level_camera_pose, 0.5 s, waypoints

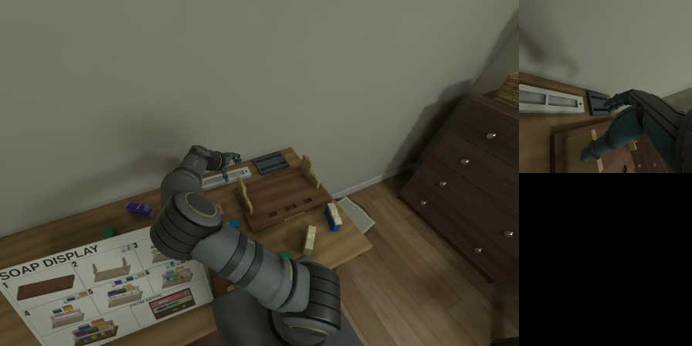R -105 606 561, 21 98 6, 43 -15 89, 74, tips 13 -5 105, 20 83 105, 5 82 106. Base. Camera 735, 0 74 67, 100 0 0
R474652390521598506543485589074t500500500i500500500m500500500 B500500500

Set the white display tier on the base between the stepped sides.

R453667401532594510484496599074
